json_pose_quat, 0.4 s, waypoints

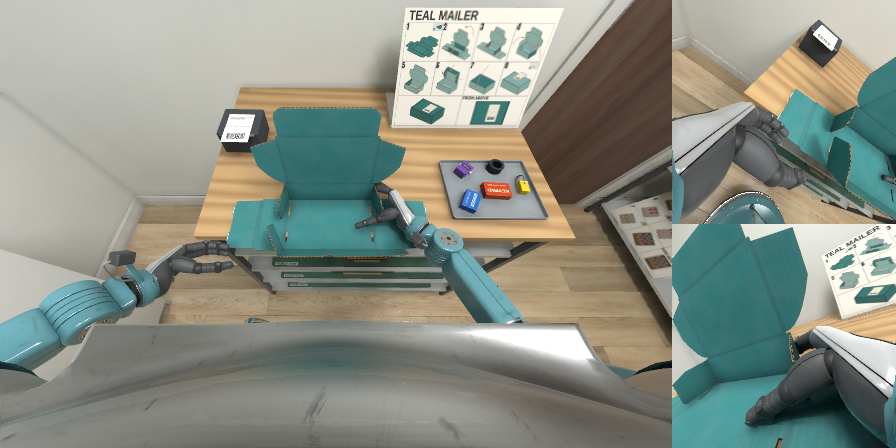R 463 -70 19, 18 93 -34, 97 -10 24, 96, tips 24 -12 123, 21 97 126, 4 106 125. L 304 246 56, 25 -86 -44, -70 -47 54, 57, tips 16 -11 125, 22 -83 125, 4 -83 125. Base. Head 0 62. Camera 123 0 549, 47 0 -88, 0 -100 0
{"right": {"position": [0.463, -0.070, 0.019], "rotation": [0.308, -0.558, -0.596, -0.488], "gripper": 0.096, "thumb": [0.024, -0.012, 0.123], "index": [0.021, 0.097, 0.126], "middle": [0.004, 0.106, 0.125]}, "left": {"position": [0.304, 0.246, 0.056], "rotation": [0.436, 0.803, -0.273, 0.302], "gripper": 0.057, "thumb": [0.016, -0.011, 0.125], "index": [0.022, -0.083, 0.125], "middle": [0.004, -0.083, 0.125]}, "base": [0.000, 0.000, 0.000], "head": [-0.001, 1.082]}

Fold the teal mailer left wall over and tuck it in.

{"right": {"position": [0.458, -0.068, 0.008], "rotation": [0.300, -0.549, -0.605, -0.492], "thumb": [-0.003, -0.022, 0.115], "index": [0.021, 0.096, 0.126]}, "left": {"position": [0.305, 0.245, 0.057], "thumb": [0.015, -0.011, 0.125], "index": [0.021, -0.083, 0.125], "middle": [0.004, -0.082, 0.125]}}
